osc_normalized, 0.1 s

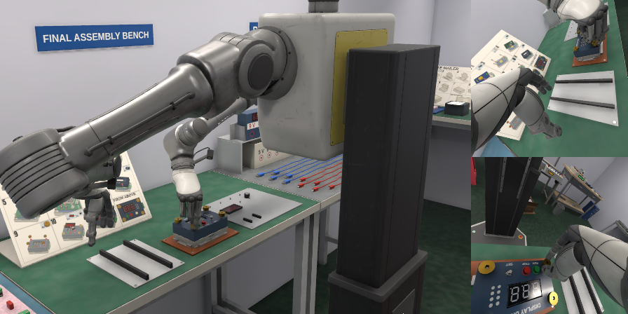R 388 70 875, 0 0 -100, -83 56 0, 5, tips 16 36 134, 17 65 135, 7 48 68, -11 47 60. L 462 314 914, 0 0 -100, -64 77 0, 84, tips 11 -1 133, 26 -101 135, 7 -101 135, -11 -43 71. Base. Camera -497 898 1418, 64 -72 -28, -75 -66 0

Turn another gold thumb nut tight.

[0.000, 0.000, 0.000, 0.004, -0.003, 0.041, 1.00, -0.003, -0.031, 0.009, -0.006, 0.031, 0.010, 0.000, 0.000, 0.000, 0.000, 0.000, 0.000, 0.000, 0.000, 0.000, 0.000, 0.000, 0.000, -0.62, 0.000, 0.000, 0.000, 0.000, 0.000, 0.000, 0.000, 0.000, 0.000, 0.000, 0.000, 0.000, 0.000, 0.000, 0.000]
